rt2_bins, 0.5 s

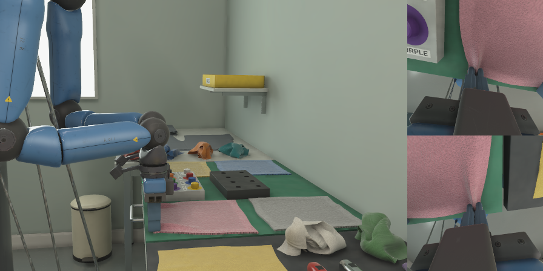R 304 -128 815, 0 0 -100, 0 -100 0, 6. L 311 32 816, 0 0 -100, 1 -100 0, 5. Base. Camera 246 -1070 1181, 18 97 -15, 98 -18 1

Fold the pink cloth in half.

0 128 130 128 127 127 128 255 128 125 128 128 127 128 255 128 128 128
